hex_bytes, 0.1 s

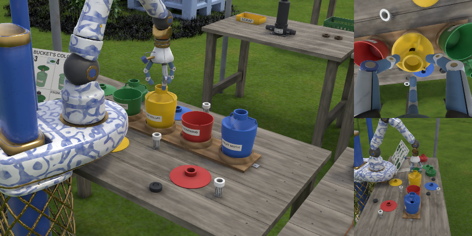R -34 668 1657, 0 100 0, -27 0 96, 63, tips 0 -39 146, 34 19 146, -35 20 146. Base. Camera 875, 2 44 90, 100 -4 0

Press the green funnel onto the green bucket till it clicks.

8138AD7A18007FF81D8D5800800800800800800800800800800800800
